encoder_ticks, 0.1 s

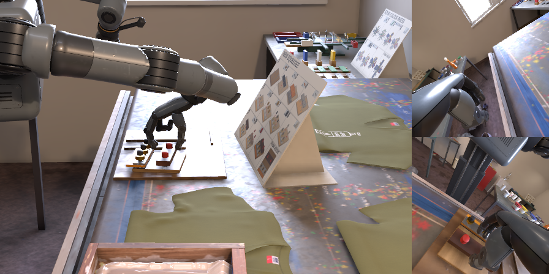R joints 79 17 -89 58 -52 85 65, 432 97 69, -5 1 -100, -95 31 5, 47, tips 17 14 124, 26 78 125, 6 78 125, -13 41 66. L joints 94 129 -102 129 -113 97 -64, 319 482 193, -2 0 -100, 17 -99 0, 21, tips 17 -28 124, 25 -65 125, 6 -65 125, -13 -40 67. Torso joints 693. Base. Camera 203 -1605 657, 18 93 -32, 98 -20 0
2942,2244,1030,2702,1452,3015,2789,47,17,14,124,26,78,125,6,78,125,-13,41,66,3117,3513,884,3520,761,3149,1325,21,17,-28,124,25,-65,125,6,-65,125,-13,-40,67,693,0,0,2048

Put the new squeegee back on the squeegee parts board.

2963,2299,1051,2789,1458,3018,2832,46,17,15,124,27,78,125,6,78,125,-13,40,67,3117,3513,885,3521,761,3149,1325,21,17,-28,124,25,-65,125,6,-65,125,-13,-40,66,693,0,0,2048
